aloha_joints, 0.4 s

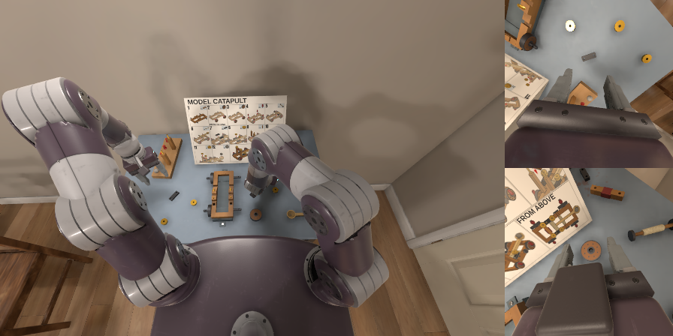R joints -33 36 52 84 -112 46 170, 485 -91 58, 67 -36 -65, -47 -88 1, 66. L joints 30 28 19 100 8 39 -9, 387 356 157, -5 -13 -99, -47 88 -9, 60. Torso joints 743. Base. Head 0 57. Camera 13 2 805, 54 0 -84, 0 -100 0
[0.524, 0.483, 0.339, 1.753, 0.134, 0.675, -0.151, 0.63, -0.576, 0.628, 0.903, 1.471, -1.960, 0.810, 2.962, 0.70, 0.743, 0.000, 0.000, 0.000, 0.000, 1.001]

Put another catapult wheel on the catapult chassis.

[0.506, 0.445, 0.333, 1.758, 0.009, 0.609, -0.149, 0.63, -0.574, 0.626, 0.903, 1.471, -1.963, 0.808, 2.962, 0.70, 0.743, 0.000, 0.000, 0.000, 0.001, 1.001]
